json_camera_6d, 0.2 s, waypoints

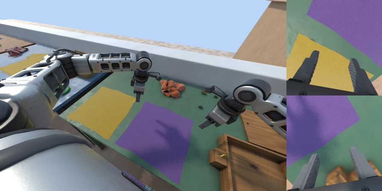R 280 118 430, -10 62 78, 77 -45 46, 54. L -26 1 533, -13 66 74, -11 74 -67, 54. Base. Head 28 46. Camera 549, 0 -69 -72
{"right": {"position": [0.280, 0.118, 0.430], "rotation": [-0.630, -0.647, 0.429, 0.770, -0.447, 0.456], "gripper": 0.054}, "left": {"position": [-0.026, 0.001, 0.533], "rotation": [0.986, 0.168, 0.019, -0.112, 0.736, -0.668], "gripper": 0.054}, "base": [0.000, 0.000, 0.000], "head": [0.487, 0.804]}

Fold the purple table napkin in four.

{"right": {"position": [0.261, 0.145, 0.431], "rotation": [-0.801, -0.528, 0.282, 0.583, -0.580, 0.568], "gripper": 0.054}, "left": {"position": [-0.032, 0.030, 0.535], "rotation": [0.914, 0.380, -0.141, -0.378, 0.676, -0.633], "gripper": 0.054}, "base": [0.000, 0.000, 0.000], "head": [0.486, 0.804]}
